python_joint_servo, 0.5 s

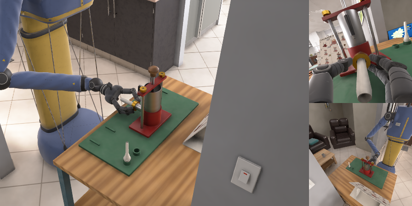R joints 14 38 -68 104 63 -18 138, 749 -200 935, 100 -2 0, -2 -93 -38, 41, tips 0 -32 176, 15 32 178, -15 31 177. Torso joints 894. Base. Camera 1561 -1261 2030, -42 65 -63, 82 58 5
arm.servo_j([0.243, 0.665, -1.182, 1.822, 1.102, -0.322, 2.403])
arm.gripper.move(0.041)
arm.move_thumb(0.000, -0.032, 0.176)
arm.move_index(0.015, 0.032, 0.178)
arm.move_middle(-0.015, 0.031, 0.177)
torso.move(0.894)
base.move(0.000, 0.000, 0.000)

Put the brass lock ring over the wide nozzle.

arm.servo_j([0.260, 0.671, -1.209, 1.821, 1.119, -0.329, 2.283])
arm.gripper.move(0.046)
arm.move_thumb(0.000, -0.035, 0.176)
arm.move_index(0.015, 0.036, 0.178)
arm.move_middle(-0.015, 0.035, 0.177)
torso.move(0.893)
